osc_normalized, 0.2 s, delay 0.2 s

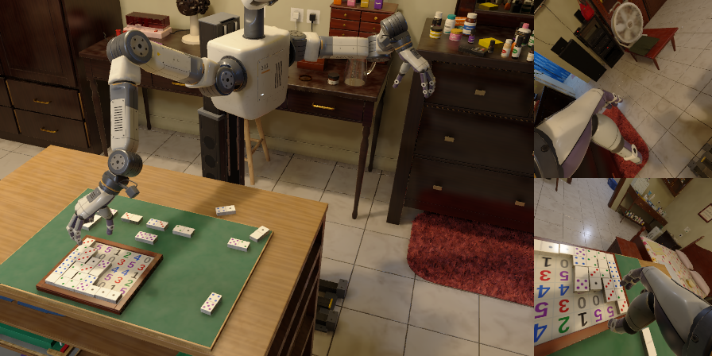R 123 -802 898, -4 -8 -100, -34 -94 8, 68, tips 15 5 124, 24 88 125, 6 89 125, -9 40 65, -21 39 60. L 569 215 1110, 0 0 -100, -100 0 0, 96, tips 15 12 123, 21 -106 124, 4 -106 125, -13 -107 122, -28 -104 102. Base. Camera 1151 -1399 1814, -50 67 -55, 80 60 2

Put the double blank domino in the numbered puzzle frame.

[-0.236, 0.145, -0.033, 0.005, -0.019, -0.492, -0.41, 0.000, 0.000, 0.000, 0.000, 0.000, 0.000, 0.000, 0.000, 0.000, 0.000, 0.000, 0.000, 0.000, 0.000, 0.000, 0.000, 0.000, 0.000, 0.000, 0.000, 0.000, -1.00, 0.000, 0.000, 0.000, 0.000, 0.000, 0.000, 0.000, 0.000, 0.000, 0.000, 0.000, 0.000, 0.000, 0.000, 0.000, 0.000, 0.000, 0.000]
